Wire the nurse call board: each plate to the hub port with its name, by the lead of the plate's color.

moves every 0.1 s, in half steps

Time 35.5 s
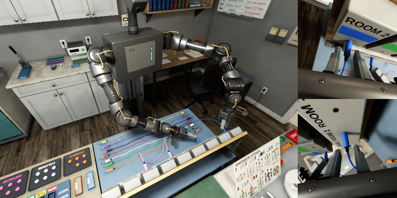C540 R576711393594530485477590537027e455662392 L620688395497596472417482447027e614591470

R434452589506494510500 L475458555506492502500
R430458586508494512500e439504475 L473466559510486502500
R418468576510494514500e435502475 L469480555512482502500
R403480564510494516500e429500474 L465494551514480502500
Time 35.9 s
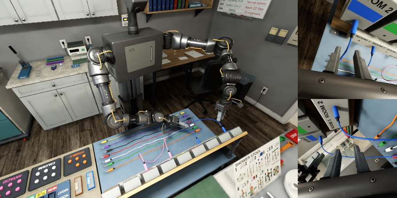C540 R562702409592538490469586541027e442663387 L615681406498597476422484440027e618586478

R391492548510494518500 L461506545514480502500
R385500537510494520500 L461512541514480500500
R378504521511494524500 L463518539514480500500
R378506509511494526500 L465522535514480500500
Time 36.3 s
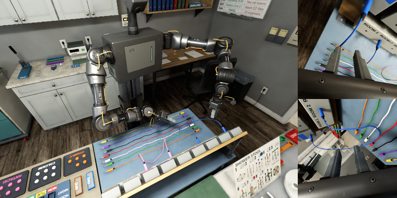C540 R539701417586551496456578545027e425662381 L607683415501599485431490428027e618586478

R380506491511496526500e419456450 L469522533514480498500
R382506479511498528500e425442442 L469522531512478498500
R381506465509498530500e433428435 L469522529512478496500
R385504456507500532500e443418433 L467522531510478496500
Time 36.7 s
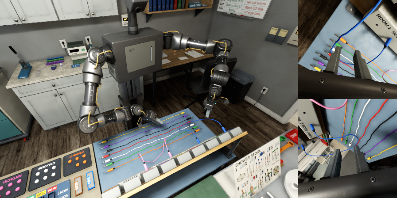C540 R515702414575566502442565549027e410652371 L601687421504600494442497418027e617589475

R387504448505502534500 L469520531510478494500
R387504444505502536500 L469520531508478494500
R385504442503504538500 L469522531506478494500
R385504440501506540500 L471522529504478492500
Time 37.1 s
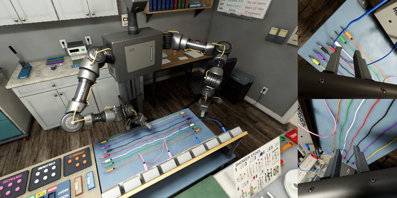C540 R493702404559581503430549551027e401635359 L594691427508600500455504411027e615592472

R385504440499508540500e497412452 L473520529504478492500e488512478
R385504436497508542500 L471520529502478490500
R386508428495510542500 L473520529502478490500
R392510420493510542500 L475520527500478490500
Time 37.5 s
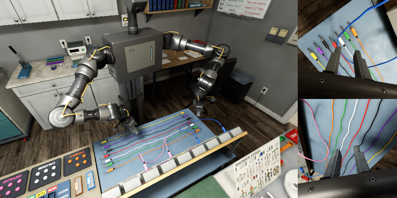C540 R471702392536593498422531554027e399620352 L589695432515599503470508405027e613595468

R400514412491512542500 L479524524498478490500
R408516404487512540500 L481526524496478490500
R416520398485512540500e520462484 L484530522496480490500
R424522392483512540500 L490530518496480490500
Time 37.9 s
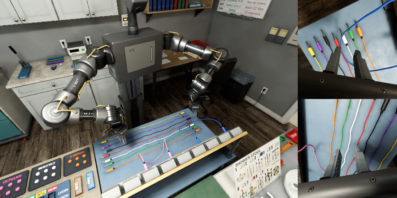C540 R453705375511599489420515558027e399611349 L585700437521598504484507401027e611600465

R432526389481512538500 L498532514494480490500
R434532391479512536500 L506532510492478488500
R440546405477512537500 L508530508492478490500
R446554423477512535500 L508524504492480490500
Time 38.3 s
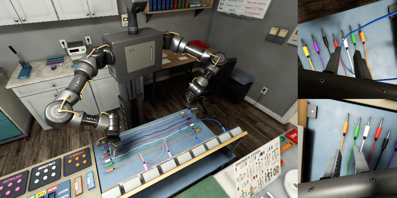C540 R440712355486596477423504563027e405611348 L585706439527596503499503400027e609606464

R463552453481508526500 L506518504494484492500
R477540476484506518500 L506512502496490494500
R492524490 L502506502498494498500
hold
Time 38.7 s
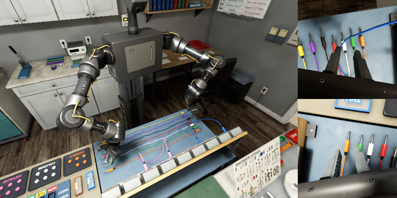C540 R435720349473591468425501566027e413618348 L586709440531595502508500400027e608608464

R500500498498500502500
hold
hold
hold
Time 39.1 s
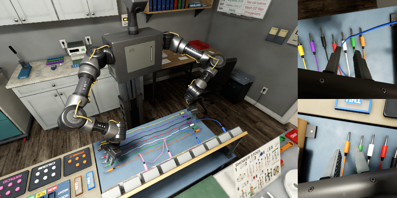C540 R435720348472590467425500566027e414618349 L586709440530595502508500400027e608608464

B500500499
R504500500 L502498504 B500500496
R506500498 L502498506 B500500493
R510500498500498500500 L502500510500498500500 B500500489
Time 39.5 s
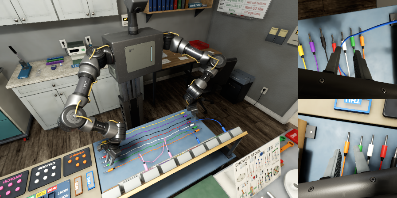C540 R434720348471590468426500567027e413618349 L586709439530595502507500400027e608608462

R514500496500496500500 L504500512500496500500 B500500486
R518500496500496500500 L506500516500496500500 B500500483
R524498493500496500500 L510500520500494500500 B500500481
R530498493500494500500 L511500526500494500500 B500500479
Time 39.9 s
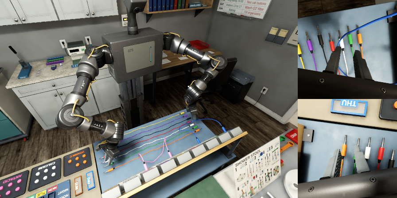C540 R431720349471590468427500568027e409618352 L585709436530595501505500400027e608608458

R536500493500492500500e532496495 L513500532500492500500 B500500478
R538500493500492500500 L515500536500492500500 B500500477
R542500491500492500500 L517500538500492500500 B500500476
R544500489500492500500 L517500538500492500500 B500500476
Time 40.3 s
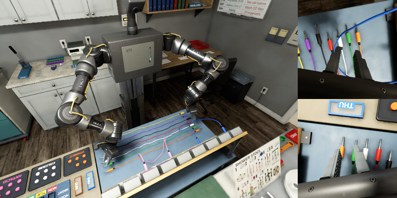C540 R430720350470590469428500569027e407618355 L584709435530595501504499400027e609608453

R546500489500490500500 L517500538500492500500 B500500477
R546500489500490500500 L517500538500490500500 B500500479
R546498489500490500500 L517500540500490500500 B500500480
R542498491500492500500 L517500538500490500500e514494522 B500500482
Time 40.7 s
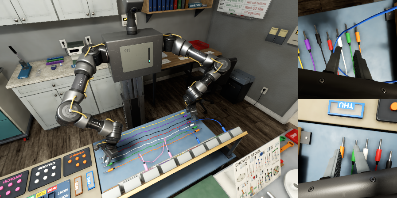C540 R430720349470590469428500569027e406619357 L585709435530595501504499400027e610608451

R538498491500492500500 L515500534500492500500 B500500485
R536500491500492500500 L513500530500494500500 B500500488
R532500491500494500500 L511500526502494500500 B500500492
R526500495500494500500 L509500524502494500500 B500500495
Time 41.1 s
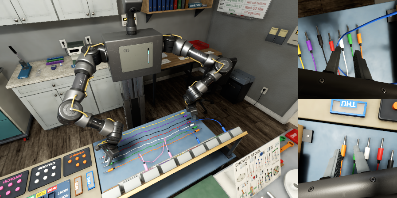C540 R432720349471590468427500568027e407619359 L585709437530595501505500400027e612608450

R522500496 L508500518500496500500
R516500496500496498500 L506500514500496500500
R512500498 L504500510
R508500500500498500500 L502500508
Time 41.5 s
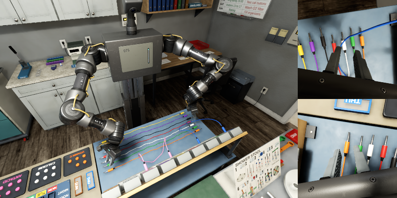C540 R435720348472590468425500566027e408619359 L586709439530595502508500400027e613608451

R504500500
hold
hold
R500506500498500502500 L516498512500494502500
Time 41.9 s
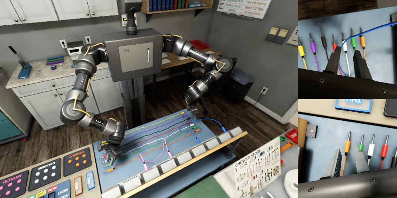C540 R436720348472590468425500566027e409619359 L587709440530595503508500400027e613608452

R500512498496500504500 L537496527498486506500
R500520496494500506500 L563496543498476510500
R502522494492500506500 L577500548494470512500
R502526496492500506500 L581516530490470508500
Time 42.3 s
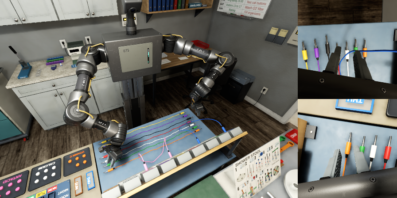C540 R436724347469588465425500566027e413622361 L597709447525597505522500402027e621604469

R500526496492500506500 L574534504486476502500
R498526494492500506500 L555552467482486492500
R496526492494500506500 L537562441480494486500e488536484
R498522494494500506500 L514564426480500482500e475548453
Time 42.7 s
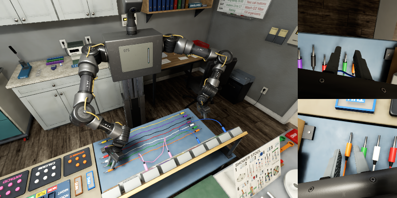C540 R436728347465585460425500566027e418627363 L609718443527596497533488406027e623607477

R500520494494500506500 L496558424482502480500e467552437
R500518498494500504500 L465542433492504480500
R500516498494502504500 L437526445502506480500
R498516498494502504500 L429520458514510480500
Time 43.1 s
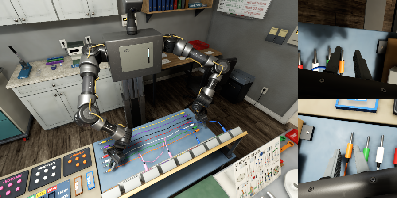C540 R436732346461582457426500567027e422631366 L602727429540591491528479406027e611620456

R498518498494500504500 L435524469522512480500
R498516498494500504500 L462528481526512477500
R500512498494500504500 L482530492527512475500
R502512500496500506500 L496532498525512475500
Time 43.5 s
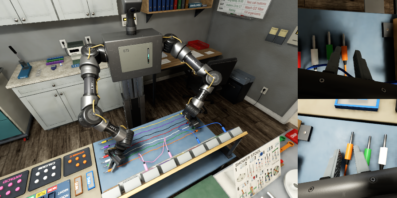C540 R435735345459579454426500567027e425634367 L596732426551586501519490402027e599628444

R500510500496500506500 L498532500521514476500
R498510500496500504500 L498524500516514480500
R498506500 L496518498510514484500
R498504500
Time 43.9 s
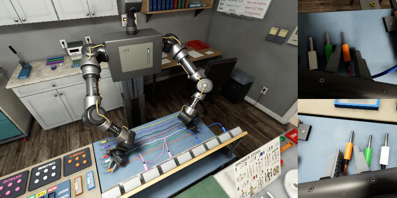C540 R435737345457577453426500567027e427636369 L595737425563577506509500400027e586636437

hold
hold
hold
R500500500500500500473 L500500500500500500473
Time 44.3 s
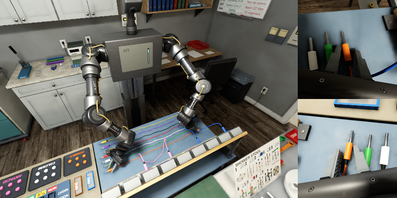C540 R435737345457577452426500567027e427636369 L595737426564577505508500400027e585637437

R500500500
L500500500
hold
hold
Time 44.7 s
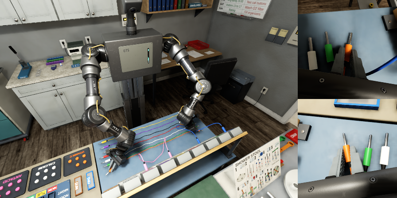C540 R435737345457577452426500567013e427636369 L595737425564576505507500400013e585637437

hold
R500494502500498500500 L498490502498502504500
R500482506502498500500 L492470504498506512500e536464503
R502474506508494496500 L482450510496510522500
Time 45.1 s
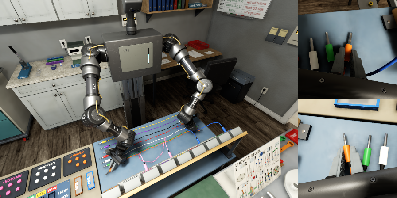C540 R435736346458577452425500566013e427636369 L594735426562578503506500400013e588634437

R502474508514488494500 L466440523495514530500
R500474508518484492500 L451438533493516534500
R500476514520482490500 L437440537491518536500
R500474516522482488500 L423442530491518536500
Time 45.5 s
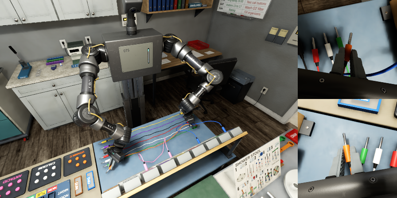C540 R436731348468585458418497557013e416627363 L584722432541591492494494400013e605621447

R500476522522480488500 L410442520489518538500
R501476526520480488500 L400442506489518538500e533466529
R501478528520482488500 L394442498487516536500
R499478530520482488500e448464489 L388444488485516534500
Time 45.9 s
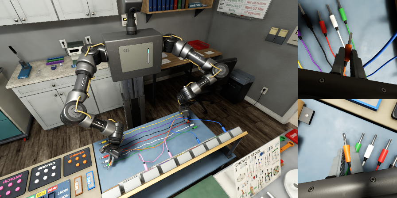C540 R436726352478591466412497547013e407621360 L567712433519597482486485402013e609616450

R499478530518480486500e446464491 L384452479483516532500
R501474528518478486500e442466495 L381462469483518530500
R502468522518478486500e438464497 L377472461481516528500
R504460508516478486500 L377480455479516524500
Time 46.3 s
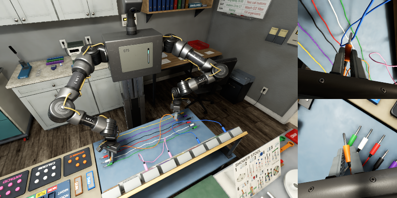C540 R436721357491596475406500534013e396614359 L544704427497595470480470407013e607618448

R504458496514478486500 L379488451478516520500
R508456484512478486500 L381494447480516516500
R507458474510476486500 L383498445480514514500e447554475
R507458466508476486500 L385500442478514512500e444554479
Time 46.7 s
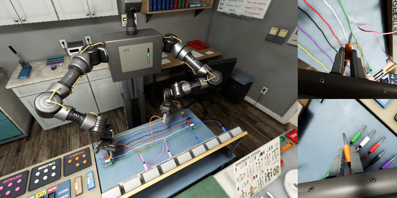C540 R437712354505598483402508517013e383605360 L518703416481588457475454415013e596630442

R507458460506474486500 L387500438478514508500e442556481
R509458460502474488500 L393498434480514506500e440550479
R511454456500472488500 L396496426480514506500e437538473
R511454454498472490500 L408494418480514504500
